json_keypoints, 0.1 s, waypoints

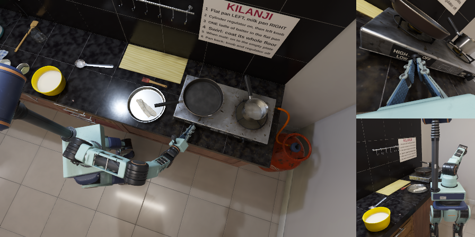R 635 72 877, 69 65 -33, 65 -34 68, 10. Base. Camera 488 -250 2244, 5 28 -96, 98 -18 0
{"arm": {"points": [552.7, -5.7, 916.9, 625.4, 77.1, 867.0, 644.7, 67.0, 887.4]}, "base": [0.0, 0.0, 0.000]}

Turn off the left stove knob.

{"arm": {"points": [571.9, -14.8, 926.1, 626.5, 79.3, 873.7, 649.2, 66.6, 881.6]}, "base": [0.2, -0.1, 0.000]}
